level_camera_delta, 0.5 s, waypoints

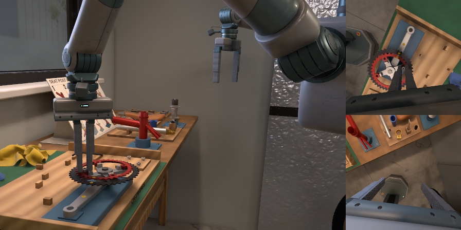R 225 70 1250, 0 100 0, 68 0 73, 128. L -204 262 688, 1 100 0, -91 0 -41, 11. Camera 1158, 1 18 98, 100 -4 0

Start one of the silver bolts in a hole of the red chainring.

R500500500500500500500 L500500500500632501489
